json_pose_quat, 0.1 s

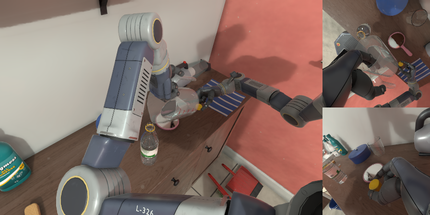R 494 -260 84, -24 88 -42, 96 26 0, 14, tips 15 25 125, 15 64 125, 7 45 62, -10 43 56, -22 41 51. L 471 -33 346, -8 -90 -43, -3 -43 90, 42, tips 16 -18 124, 24 -75 125, 7 -75 125, -10 -43 56, -22 -42 50. Camera 192 341 696, 47 -53 -70, -70 -71 7
{"right": {"position": [0.494, -0.260, 0.084], "rotation": [0.429, -0.511, -0.669, -0.327], "gripper": 0.014, "thumb": [0.015, 0.025, 0.125], "index": [0.015, 0.064, 0.125], "middle": [0.007, 0.045, 0.062], "ring": [-0.010, 0.043, 0.056], "little": [-0.022, 0.041, 0.051]}, "left": {"position": [0.471, -0.033, 0.346], "rotation": [0.535, 0.844, -0.035, -0.024], "gripper": 0.042, "thumb": [0.016, -0.018, 0.124], "index": [0.024, -0.075, 0.125], "middle": [0.007, -0.075, 0.125], "ring": [-0.010, -0.043, 0.056], "little": [-0.022, -0.042, 0.050]}}

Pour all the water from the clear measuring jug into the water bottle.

{"right": {"gripper": 0.001, "thumb": [0.016, 0.042, 0.120], "index": [0.018, 0.046, 0.119], "little": [-0.021, 0.041, 0.051]}, "left": {"position": [0.471, -0.032, 0.347], "rotation": [0.539, 0.841, -0.036, -0.023], "gripper": 0.027, "thumb": [0.019, -0.052, 0.114], "index": [0.022, -0.057, 0.121], "middle": [0.005, -0.056, 0.119], "ring": [-0.011, -0.042, 0.056], "little": [-0.021, -0.041, 0.051]}}
